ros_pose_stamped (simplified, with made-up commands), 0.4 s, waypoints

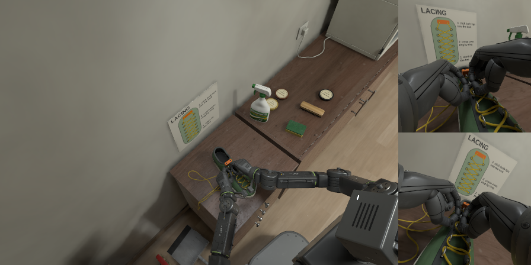R 556 11 97, 44 33 -84, 89 -3 46, 0, tips 15 32 91, 16 44 92, 6 36 63, -8 34 56, -18 32 50. L 558 25 93, 35 -68 -65, -90 -6 -42, 0, tips 15 -32 91, 16 -43 92, 6 -37 55, -8 -35 48, -18 -35 44. Base. Camera 193 322 1295, 46 -22 -86, -59 -80 -10
right_pose: {position: {x: 0.5557, y: 0.0113, z: 0.0967}, orientation: {x: 0.659, y: 0.696, z: 0.281, w: 0.050}}
right_gripper: {position: 0.0000}
right_thumb: {thumb_x: 0.0146, thumb_y: 0.0319, thumb_z: 0.0907}
right_index: {index_x: 0.0158, index_y: 0.0440, index_z: 0.0918}
right_middle: {middle_x: 0.0057, middle_y: 0.0362, middle_z: 0.0626}
right_ring: {ring_x: -0.0084, ring_y: 0.0339, ring_z: 0.0556}
right_little: {little_x: -0.0175, little_y: 0.0325, little_z: 0.0496}
left_pose: {position: {x: 0.5578, y: 0.0246, z: 0.0927}, orientation: {x: 0.605, y: -0.677, z: 0.407, w: 0.104}}
left_gripper: {position: 0.0000}
left_thumb: {thumb_x: 0.0147, thumb_y: -0.0316, thumb_z: 0.0907}
left_index: {index_x: 0.0160, index_y: -0.0434, index_z: 0.0921}
left_middle: {middle_x: 0.0055, middle_y: -0.0369, middle_z: 0.0547}
left_ring: {ring_x: -0.0083, ring_y: -0.0355, ring_z: 0.0483}
left_little: {little_x: -0.0182, little_y: -0.0349, little_z: 0.0440}
base: {forward: 0.0000, left: 0.0000, turn_left: 0.000}

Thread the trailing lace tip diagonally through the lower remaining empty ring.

right_pose: {position: {x: 0.5557, y: 0.0113, z: 0.0965}, orientation: {x: 0.658, y: 0.697, z: 0.281, w: 0.051}}
right_thumb: {thumb_x: 0.0156, thumb_y: 0.0357, thumb_z: 0.0882}
right_index: {index_x: 0.0169, index_y: 0.0399, index_z: 0.0894}
right_middle: {middle_x: 0.0057, middle_y: 0.0362, middle_z: 0.0596}
right_ring: {ring_x: -0.0084, ring_y: 0.0339, ring_z: 0.0523}
right_little: {little_x: -0.0176, little_y: 0.0325, little_z: 0.0476}
left_pose: {position: {x: 0.5579, y: 0.0245, z: 0.0929}, orientation: {x: 0.605, y: -0.677, z: 0.407, w: 0.104}}
left_thumb: {thumb_x: 0.0146, thumb_y: -0.0293, thumb_z: 0.0905}
left_index: {index_x: 0.0159, index_y: -0.0466, index_z: 0.0919}
left_middle: {middle_x: 0.0055, middle_y: -0.0369, middle_z: 0.0552}
left_ring: {ring_x: -0.0084, ring_y: -0.0347, ring_z: 0.0489}
left_little: {little_x: -0.0180, little_y: -0.0349, little_z: 0.0441}
base: {forward: 0.0000, left: 0.0001, turn_left: 0.000}
